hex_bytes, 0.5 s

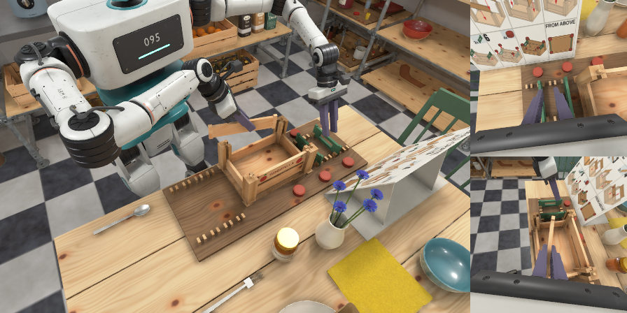R 53 596 626, 55 82 14, 25 0 -97, 8. L 342 678 688, 22 91 -36, -85 0 -52, 27. Base. Camera 801, 1 77 64, 100 -1 0

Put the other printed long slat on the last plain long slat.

9836309FF9FA807530FF7800800800800800800C97800800800
